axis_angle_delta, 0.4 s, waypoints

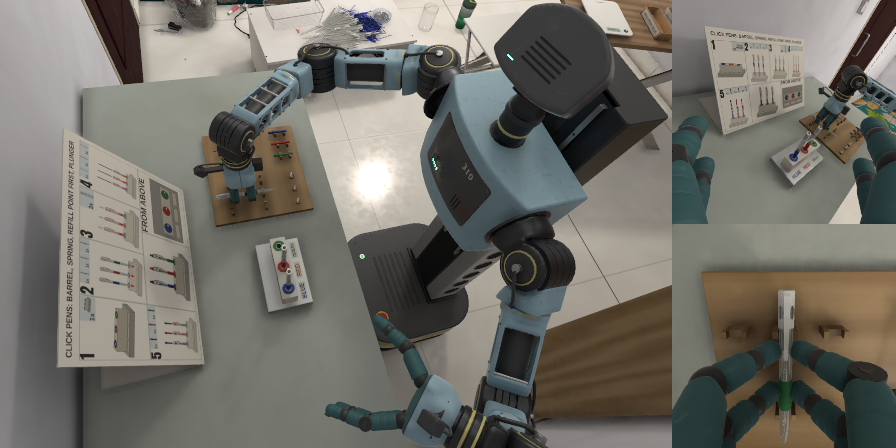R 541 -154 34, 0 0 -100, 0 -100 0, 5, tips 18 -9 131, 19 12 131, -19 11 131, -19 -10 131. L 434 321 306, 61 -73 -30, -66 -68 32, 112, tips 19 66 131, 19 -66 131, -19 -66 131, -19 66 131. Base. Camera 556 362 875, -23 -41 -88, -96 27 12

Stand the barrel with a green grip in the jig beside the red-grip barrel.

right position: -0.5 1.4 4.0; rotation: 0.57 -0.59 0.57 11.2; gripper: 0.0; thumb: 0.0 0.9 -0.4; index: 0.0 -1.3 -0.5; middle: 0.0 -1.5 -0.7; ring: 0.0 1.2 -0.5
left rotation: 0.59 -0.80 -0.02 0.1
base: 0.0 0.0 0.0
